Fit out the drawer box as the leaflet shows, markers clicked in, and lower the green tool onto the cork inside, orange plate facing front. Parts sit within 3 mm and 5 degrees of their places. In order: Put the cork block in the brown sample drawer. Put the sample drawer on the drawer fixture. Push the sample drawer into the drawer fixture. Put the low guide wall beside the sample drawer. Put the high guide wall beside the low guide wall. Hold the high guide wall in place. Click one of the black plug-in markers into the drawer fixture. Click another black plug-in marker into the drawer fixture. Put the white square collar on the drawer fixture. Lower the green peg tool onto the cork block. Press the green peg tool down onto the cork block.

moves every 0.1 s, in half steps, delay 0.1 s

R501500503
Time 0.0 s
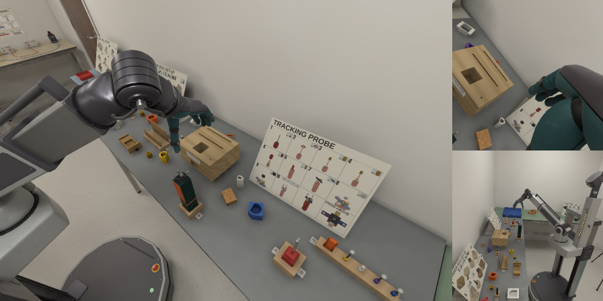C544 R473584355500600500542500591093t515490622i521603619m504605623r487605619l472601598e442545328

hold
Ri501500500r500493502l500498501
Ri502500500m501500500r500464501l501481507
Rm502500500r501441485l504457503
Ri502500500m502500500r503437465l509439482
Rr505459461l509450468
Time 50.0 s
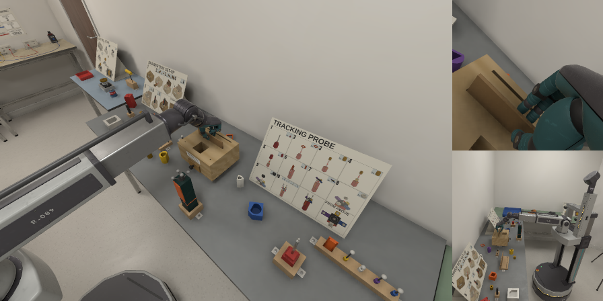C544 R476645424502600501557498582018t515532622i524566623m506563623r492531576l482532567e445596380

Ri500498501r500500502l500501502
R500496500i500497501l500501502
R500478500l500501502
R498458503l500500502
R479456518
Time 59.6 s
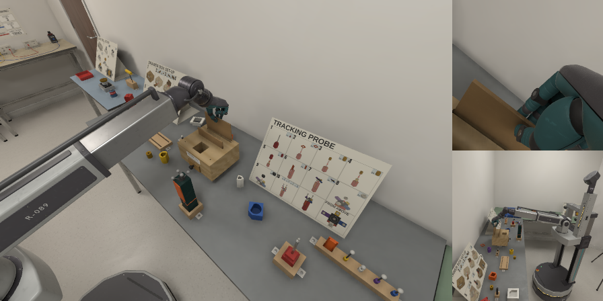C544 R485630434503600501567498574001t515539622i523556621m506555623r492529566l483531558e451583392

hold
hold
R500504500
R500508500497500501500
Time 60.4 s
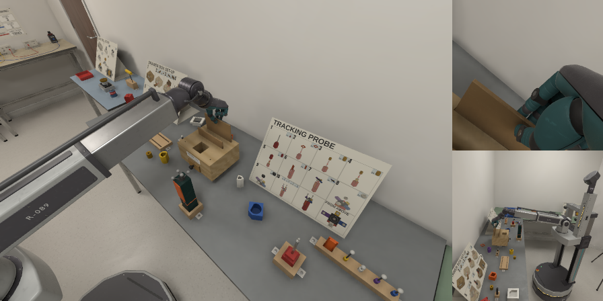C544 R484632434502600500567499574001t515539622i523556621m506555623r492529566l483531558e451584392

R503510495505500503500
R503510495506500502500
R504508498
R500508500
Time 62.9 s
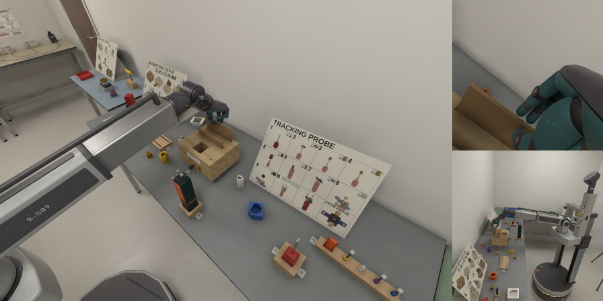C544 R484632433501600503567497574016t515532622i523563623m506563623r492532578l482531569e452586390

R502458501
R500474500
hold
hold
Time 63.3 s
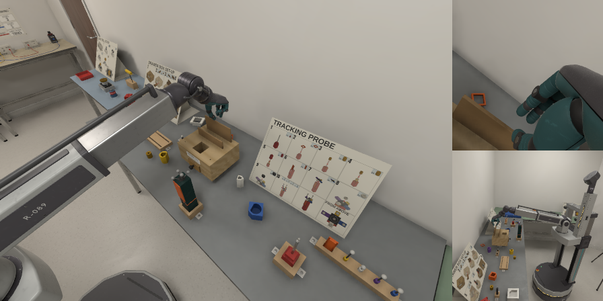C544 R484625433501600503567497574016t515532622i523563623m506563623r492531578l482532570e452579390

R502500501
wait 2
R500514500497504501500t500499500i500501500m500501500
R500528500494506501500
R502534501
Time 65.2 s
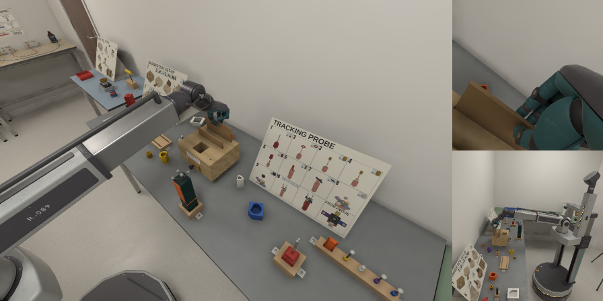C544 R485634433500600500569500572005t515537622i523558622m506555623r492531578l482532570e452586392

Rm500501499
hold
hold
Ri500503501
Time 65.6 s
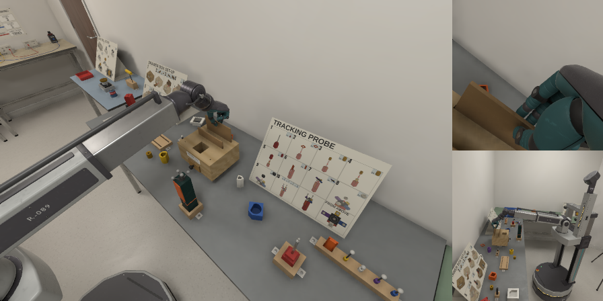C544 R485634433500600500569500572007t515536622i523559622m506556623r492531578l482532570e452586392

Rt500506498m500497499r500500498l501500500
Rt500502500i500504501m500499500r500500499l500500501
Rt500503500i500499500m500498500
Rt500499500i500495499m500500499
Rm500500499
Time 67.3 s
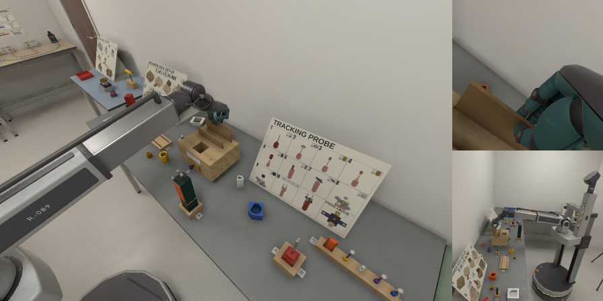C544 R485634433500600500569500572002t515538622i524555621m506555622r492530573l483531565e452586392

Rt500503499i499498500l501500499
Rt500501500i500499500m500499500r500500501l500500501
Rt500499500i500501500m500501500
hold
Rt500499500i500501500m500501500
Rt500499500i500501500m500502500
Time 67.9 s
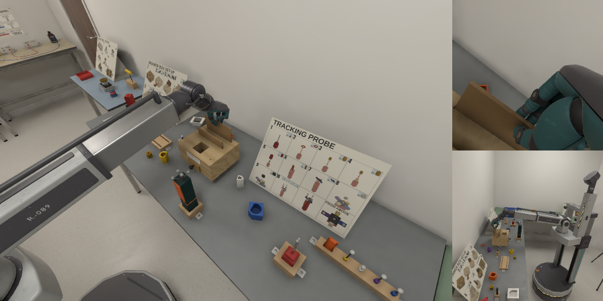C544 R485634433500600500569500572005t515537622i524556622m507557622r492529572l483531564e452586392

Rt500497500i500503501m500504500
Rt500496500i500504501m500505500l500500501
Ri500505501m500504500r500501503l500501502
Rm500503500l500502504
Rt500499500i500503500l500502504
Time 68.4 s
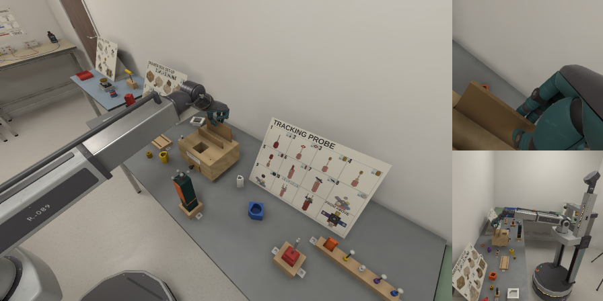C544 R485634433500600500569500572013t515533622i524561623m507562622r492530574l482531565e452586392

Rt500499500r499501503l500501505
hold
hold
R500496500r500500501
R500482500
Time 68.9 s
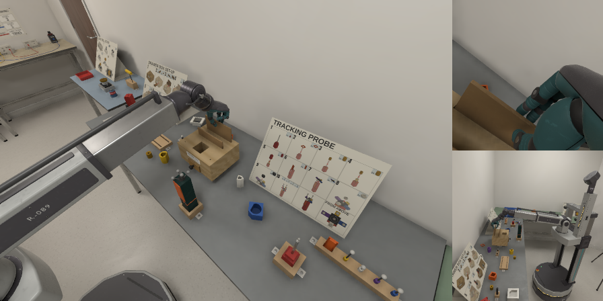C544 R485634433500600500569500572016t515532622i524563623m507563622r491531578l482532570e452586392

R500466500
R502456501
R502458501
R500474500
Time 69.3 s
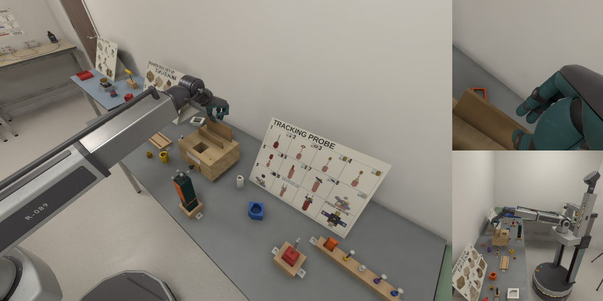C544 R485628433500600500569499572016t515532622i524563623m507563622r491531579l482532570e452581392

hold
hold
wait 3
Rt500495501i500506501m499498499
Rt500483503i498520501m499491495
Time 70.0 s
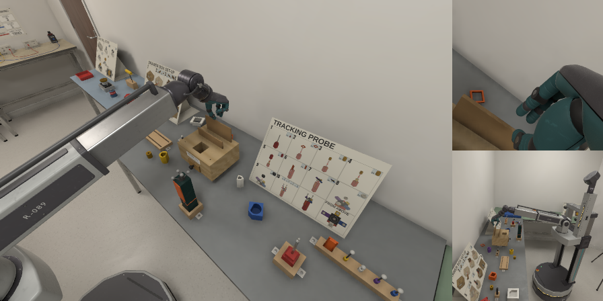C544 R485625433500600500569500572016t515532622i524563623m507563622r491531579l482532570e452578392

Rt500469502i495532498m499480480
Rt500465499i492534495m500478471
Rt500472498i494523495m501483472
Ri496511496m501492482
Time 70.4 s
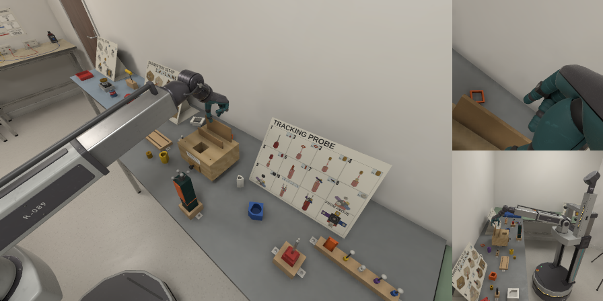C544 R485625433500600500569500572048t515506625i520592622m505544606r491531579l482532570e452578392

Rt500494499
Rm500499496
R498500503t500501499i499498500
R485504516t500505500i499495502m500500499
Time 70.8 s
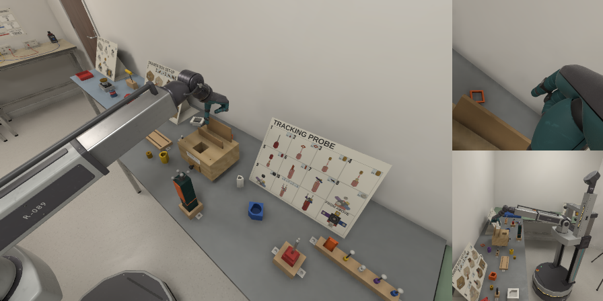C544 R485625433500600500569500572065t515490622i516603619m506536588r491531579l482532570e452578392

R467508534t501508500i500492502
R447512549t500510500i500492503
R435516558t500511500i500492502
R426524564t500511500i500493502
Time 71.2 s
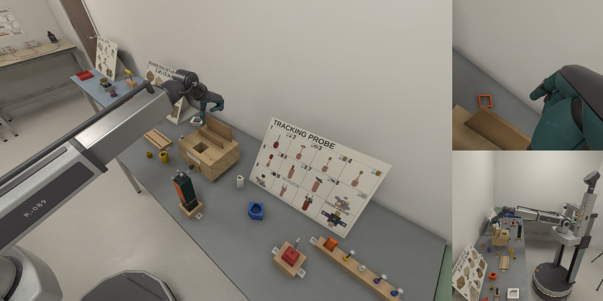C544 R478626440500600500569500572053t515498622i515596621m506536587r491531579l482532570e446579397

R421530566t500511500i500492502
R418542559t500509500i500491501
R420556548t500507500i500490501
R424568537t500505500i500489501
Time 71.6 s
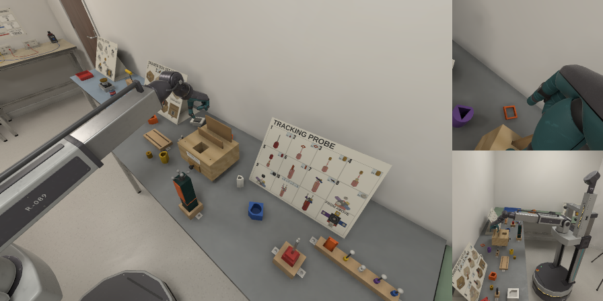C544 R461633453501600500569500572036t515510622i515586623m506536587r491531579l482532570e432585409

R428576528t500504500i500489500
R432580518t500504500i500491500
R438580513t500506500
R447574509t500507500i500495500
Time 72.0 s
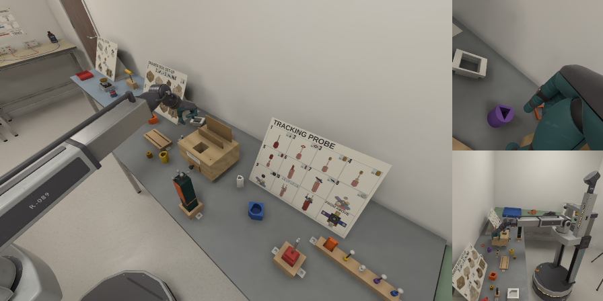C544 R445649459501600500569499572024t515516622i515573623m506536587r491531579l482532570e418599414

R455566507t500507500i500495500
R462554507t500504500
R472542506t500505500
R486522503t500502499i500497500r500500499
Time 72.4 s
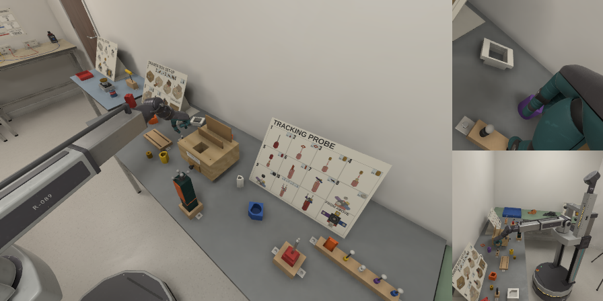C544 R435663461501600500569499572014t515524622i516568623m506536587r491531579l482532570e409611415

Rt500507498i500493499m500499497r500499497l501500498
R500500500t500502500i499500500m500500501r500500499l500500501
Rm500500501
R501502503499500502500t500501501i500503501
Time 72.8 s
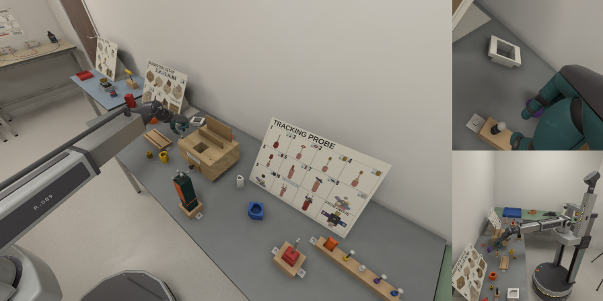C544 R433666461501600500569499572006t515529621i516563622m506536585r491531577l482532569e407614415

R496516507
R493534512498498503500
R494544510
R498546503
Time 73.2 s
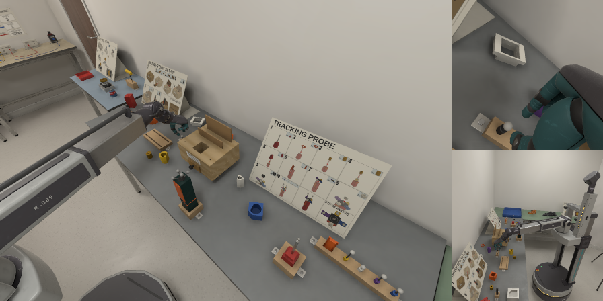C544 R431670462499600499569501573007t515529622i516566623m506536587r491531578l482532571e407616417

R500538500
R503530499
R502518501
hold
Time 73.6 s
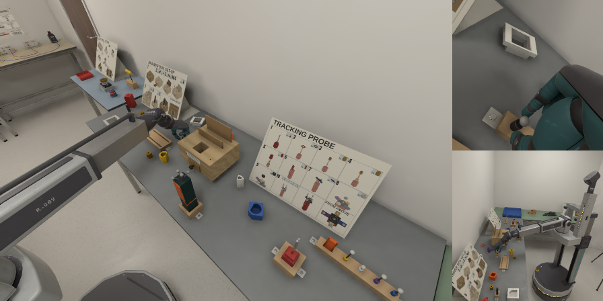C544 R431678463499600499568502573007t515530622i516566623m506536587r491531578l482532571e407623418

hold
Rt500503500i500498500
Rt499506500i500495499
hold
Rt499505500
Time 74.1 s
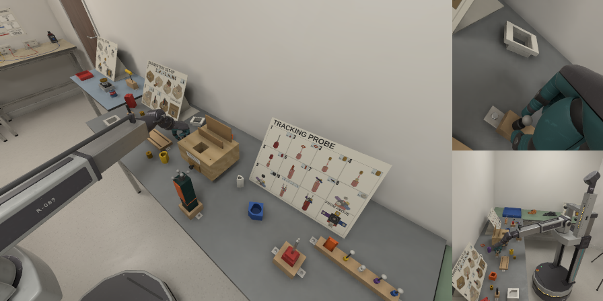C544 R431679463499600499568501573004t515532622i516564623m506536587r491531578l482532571e407624418

Rt500505499i500501500
Rt500505500i499503501
Rt501505500
Rt500502500i500501500
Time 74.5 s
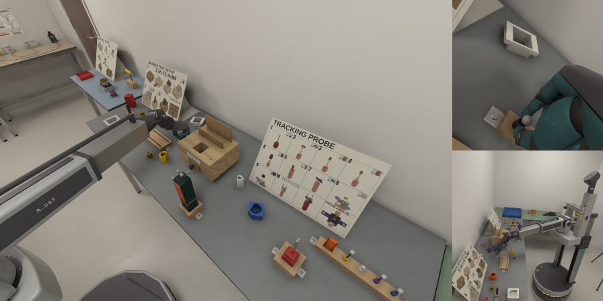C544 R431679463499600499568501573000t515537622i516563622m506536587r491531578l482532571e407624418

Rt500499500i500498500
Rt500499499
Ri500499500
Ri500498500
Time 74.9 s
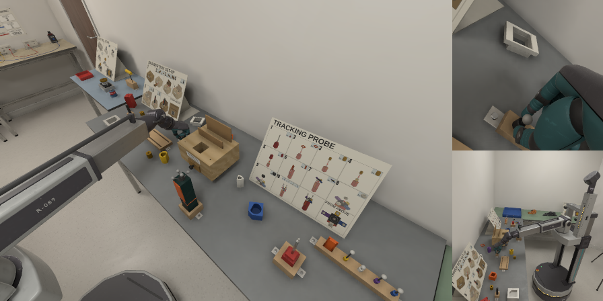C544 R431679463499600499568501573000t515537623i516563622m506536587r491531578l482532571e407624418

Ri500496499
Ri501495499
Rt500502500i500498500
Rt501508497i501495499m500499498r500500498l501500499
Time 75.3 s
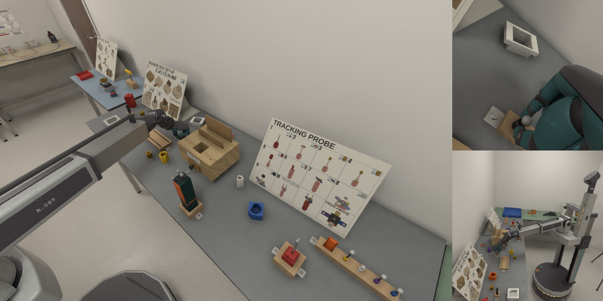C544 R431679463499600499568501573000t515536622i516561622m506536587r491531578l482532571e407624418

Rt502512495i501491498m500498496r500499496l502499496
Rt502512495i502489497m500498496
Rt501506498i501494498m500498496r500499496l502499496
Rt500504499i501494499m501498496r500499496l501499496
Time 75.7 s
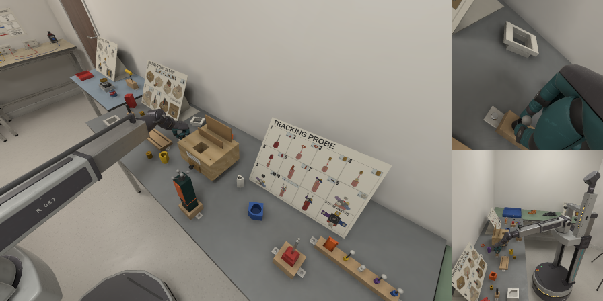C544 R431679463499600499568501573000t515540621i516560622m506535585r492531575l482531567e407624418

Rt500505498i501494498m501498496r500499496l501500497
Rt500506498m501498496r500499496l501500498
Rm500499496r500499496l501501498
hold
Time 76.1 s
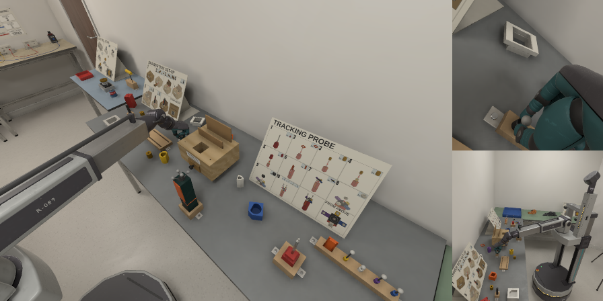C544 R431679463499600499568501573000t515539621i516560622m507534582r492529572l483530563e407624418

Rm500499496r500500497
R501488498498502499500
R502466497498504499500i501494499m500500497r500500497
R507444488500510500500
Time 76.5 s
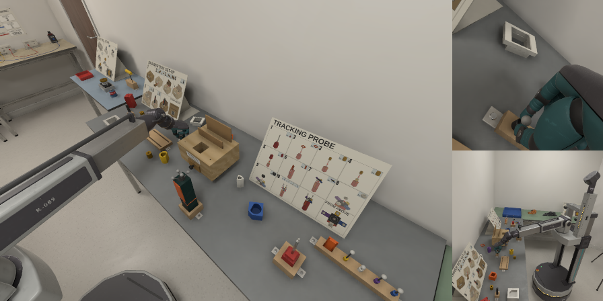C544 R431677463499600499569502572000t515539621i517559621m507533578r492529569l483531561e406623418

R512428474500518500500t501508497i501493498m500500497r500500497l500500499
R517418459500524500500t502509497i501492498m500499496r500500496l500500498
R520414446500526500500t502510496i501491497m500499496
R521414437498528499500m500499496r500500496l501500498
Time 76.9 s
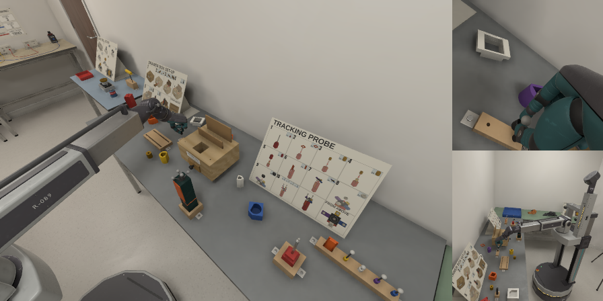C544 R434661456499600499578501562000t515540621i517559622m507533574r492529567l483531559e406611414

R519416432498526499500m500500497
R523426427498526499500i501491498l501500499
R527442420498526499500
R531464418498524499500
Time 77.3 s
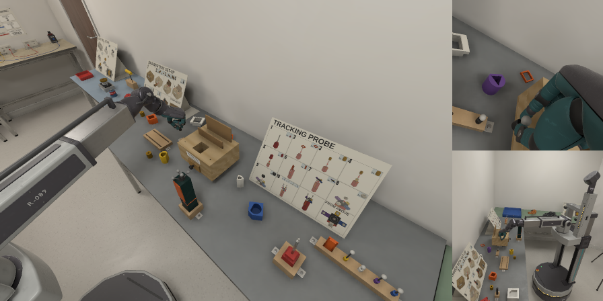C544 R438644441500600499589501546000t515540621i516559622m507533571r492529565l483531557e405596404

R534484424498520499500
R531500437500518500500
R527510451499514502500
R519512467497510501500
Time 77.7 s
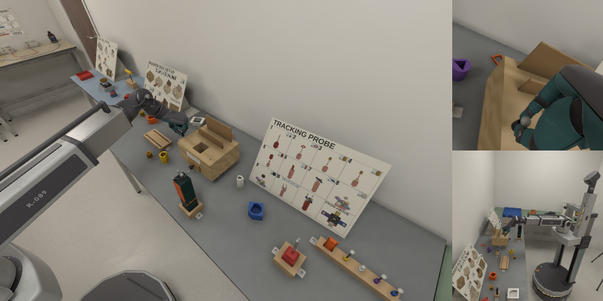C544 R444641426500600500595500532000t515539621i516558621m507533571r492529565l483531557e408592393

hold
hold
hold
hold
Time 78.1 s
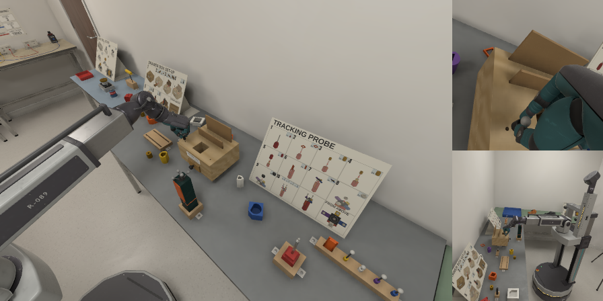C544 R446642423500600499596501529000t515539621i516558621m507533571r492529565l483531557e410593390

hold
R502506501502500501500
R501510503502502504500
R501510503502502504500
R501510503
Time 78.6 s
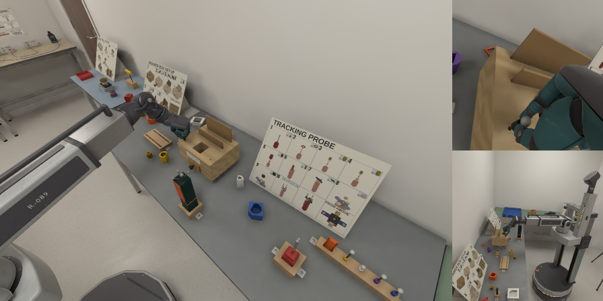C544 R446644424498600500596502529000t515539621i516558621m507533571r492529565l483531557e410594390

R502510501
R502508501
R502508501
hold
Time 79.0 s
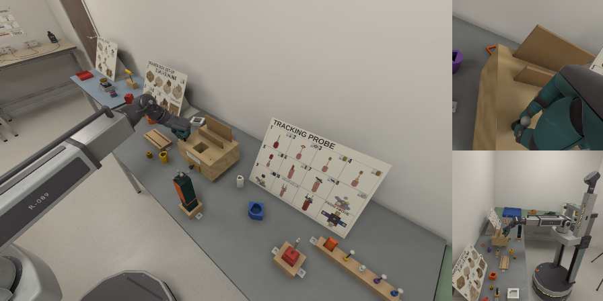C544 R446646424498600500596502528000t515539621i516558621m507533571r492529565l483531557e410596390

hold
hold
R503506499t504523489i504480492m500500502l501500502
R503512499501500503500t507537477i508465481r499501500
R503518499t507539474i508462478
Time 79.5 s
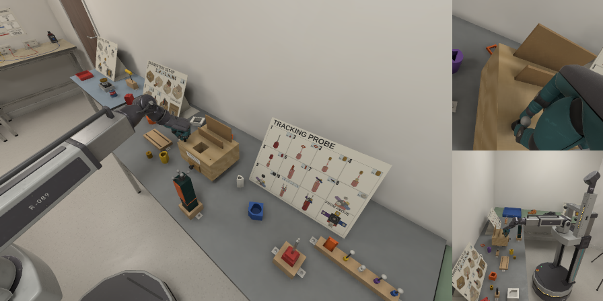C544 R446646424498600500596502529000t515539621i516558621m507533571r492529565l483531557e410596390

R503526499t507540473i508462477r499500499
R500530500i509461476
R502530501t507540472i509460475m500500499
R502520501t508541471i509459473r500500498
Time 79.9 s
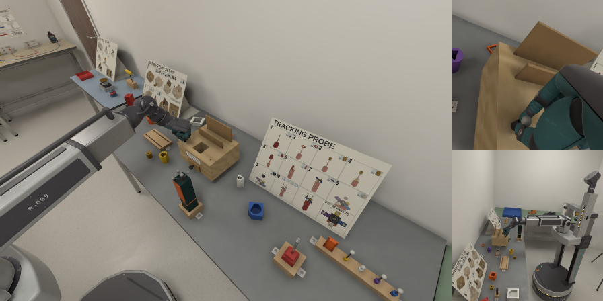C544 R446647424497600501596502529000t515541621i517557621m507533572r492529566l483531558e411597390

R502508501
R502502501t508542469i510457472m500500499l501500500
R503496499t509543468i510457471m500500499
hold
